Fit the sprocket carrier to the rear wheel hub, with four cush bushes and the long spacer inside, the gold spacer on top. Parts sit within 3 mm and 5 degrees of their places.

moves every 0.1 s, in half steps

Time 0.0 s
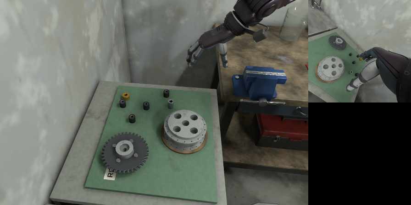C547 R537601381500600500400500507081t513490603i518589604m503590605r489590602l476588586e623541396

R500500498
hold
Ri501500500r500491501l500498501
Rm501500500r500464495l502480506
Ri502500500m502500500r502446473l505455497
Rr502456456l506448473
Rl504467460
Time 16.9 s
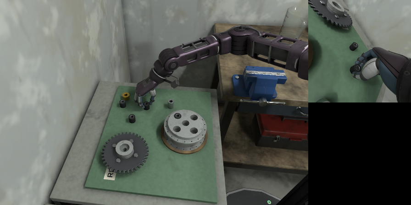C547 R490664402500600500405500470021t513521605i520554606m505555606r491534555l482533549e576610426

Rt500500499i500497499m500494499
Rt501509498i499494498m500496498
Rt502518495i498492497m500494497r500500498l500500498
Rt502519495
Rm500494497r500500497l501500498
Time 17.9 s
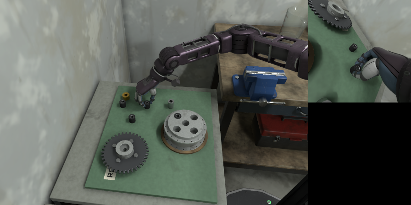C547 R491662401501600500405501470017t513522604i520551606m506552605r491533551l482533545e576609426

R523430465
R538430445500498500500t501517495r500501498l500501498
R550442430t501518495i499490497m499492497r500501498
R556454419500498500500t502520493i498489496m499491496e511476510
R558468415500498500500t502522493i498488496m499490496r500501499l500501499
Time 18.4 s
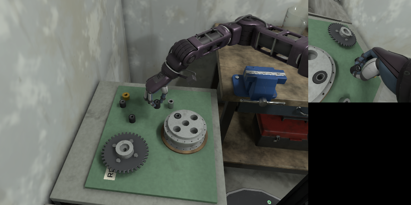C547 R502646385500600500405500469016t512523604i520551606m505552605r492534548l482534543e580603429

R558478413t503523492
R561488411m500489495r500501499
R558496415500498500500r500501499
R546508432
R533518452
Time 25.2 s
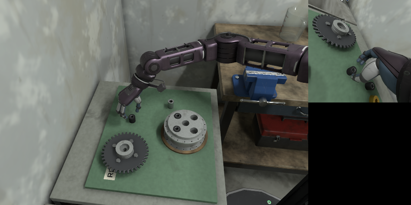C547 R477658386500600500414500449037t513515604i520564605m505564605r492534556l482533550e561609413

hold
R502512498t500504500i500496500m500496500
R502524498
R502528498t500504500i500496500m500496500
R502524498t499504500i500496500m500496500
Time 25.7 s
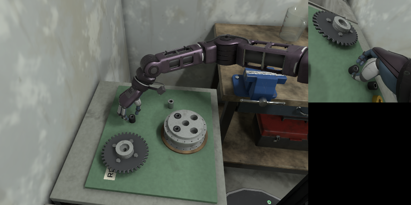C547 R477662386500600500414500449030t513518604i520561605m505560605r492534556l482533550e561612412

Rt499504500i500496500m500496500
Rt500504500m500496500
Rt500504500i500496500m500496500
Rt500504500m500496500
Rt500499500i500496500m500496500
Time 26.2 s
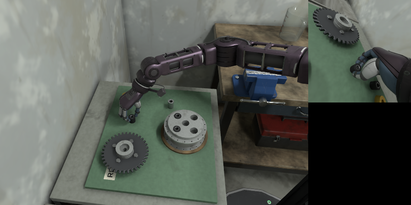C547 R477664386500600500414500449020t513522605i520556605m505555605r492534556l482533550e561612412

Rt500505499i500499500m500499500
Rt501514496i499496499m500496498r500500498l500500498
Rt502523492i499493497m500493496
Rt502522492i499491497m499491496r500500497l501500498
R503496496i499489497m499489496l501500498
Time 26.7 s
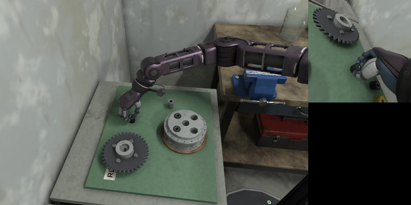C547 R477664386500600500414500449017t513526604i520556605m505555605r492534554l482533548e561612412

R509474495r500500498
R519448495t501513496i499491497m500492497r500500498l500500498
R542434492m500493497r500500498l500500498
R566434487t501515495r500500498e545462553
R585444483i499492498r500500498l500500498
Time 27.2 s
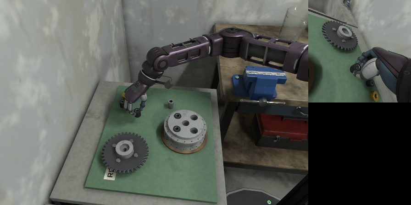C547 R485652384500600500414500449017t513525604i520555605m505553605r492534551l482533545e567606420

R593456482t501518494i498491498m500492497r500500498
R597468481t502520493i498490497m500491496r499500498l500501499
R598476479i498489497m500490496l500501499
R602482478r500501499
R602488480r500501499l500501499
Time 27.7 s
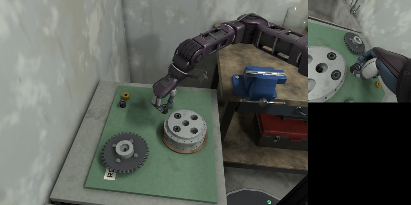C547 R510644380499600500414500449016t513525604i519555605m505553605r491534548l482534543e583602431

R602496480
R598502479
R579510483500498498500
R556518487
R529514492i499489496m500491496r500501499
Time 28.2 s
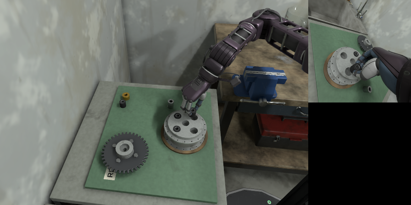C547 R530645376499600501414500449016t513525604i519555605m505553605r492535548l482535543e597601437

Rt500517494i499490497m500493497
Rt500514496i499492498m500494498
hold
hold
hold
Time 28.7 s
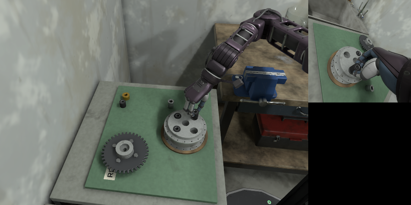C547 R533646376500600500414500449017t513525604i520555605m505553605r492536547l482535543e598601437

R500502500496500501500
R500506502494500503500
R502510502
R500512500498500500500
R500514498
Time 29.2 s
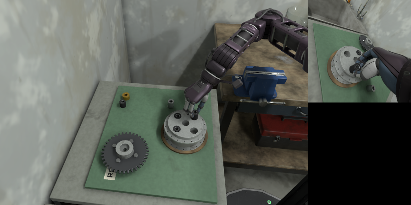C547 R533648376499600497414498449017t513525604i520555605m505553605r492536547l482535543e600602437

R500514498
R500516498t501515495
R500518498t501518494i499490497m500492497
Rt501520493i499489496m499491496
Rt501520493
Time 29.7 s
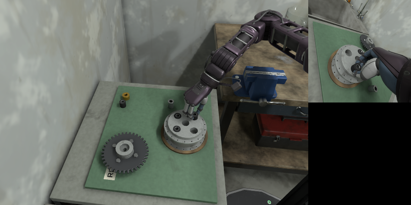C547 R533650376499600497414497448016t512525604i520555605m505553605r492536547l482535543e600603437

hold
hold
R500506500t501511497i499495498m500496498
R500502500t501500500i500500501m501500500
R500498500t500498500i500502500m500502500
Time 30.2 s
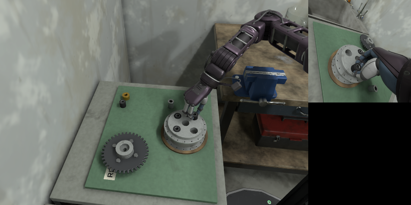C547 R533650376499600497414498448018t513524604i520555605m505554604r492536547l482535543e600603437

R500496498t500496500i500504500m500504500
R500488498502500500500t500491500i500508500m500509500r500500501l500500501
R502478498504500501500i500509500m500509500r500497503l501498502e500484502
R504476499504500499500i500505500m500506501r500498505l500498504
R510478501504500499500i500501500r500499503l500499503
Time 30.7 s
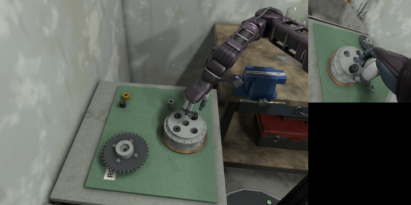C547 R533646376500600499414499448037t513515604i520565605m505564605r492533551l482533546e599600437

R521488507r500500502l500500502
R529498512r500500502l500501503
R521510507
R510518501r500500502
R500522498r500500502l500500501
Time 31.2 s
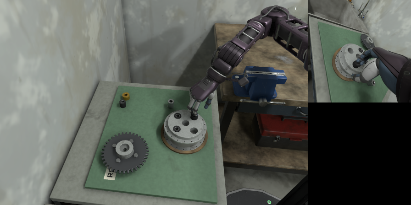C547 R538647378500600500414499448037t513514604i520564605m505564605r492533553l482534549e604600438

R498522498
R500530500m501501500r500500502l501499501
R500532500
R500532500i500501500m501501501
R500532500
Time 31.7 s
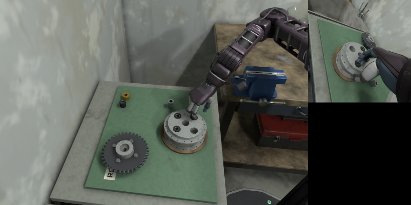C547 R537651378498600499414498448036t513514604i520563604m505562604r492533556l482533550e604601438

R502528500i499502501m501502502
Rm501504502
Ri499503502
Ri500504502m501505502
R500524500m501505503
R500512500m501506503
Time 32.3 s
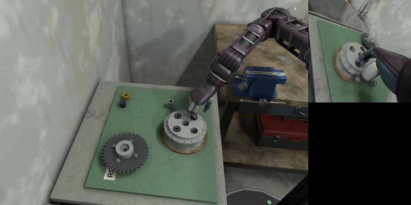C547 R538652378497600498414496448035t513514604i520562605m505562604r492533556l482533550e605601438

R496496501505502493500i500505501
R479482505503506494500i500504501
R456470512503514496500i500502500m500505501
R432472523502522498500i500498500m499499499
R413482531502528500500i500497499m499497498
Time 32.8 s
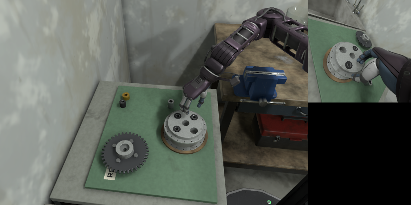C547 R532647381500600500411500454040t513514604i520567606m506568607r492533556l482533550e599601437

R403494533500532500500
R398502535500534500500m500498499e440506480
R400506537502534500500e439506475
R402510535502534502500e437506471
R402512535502534502500
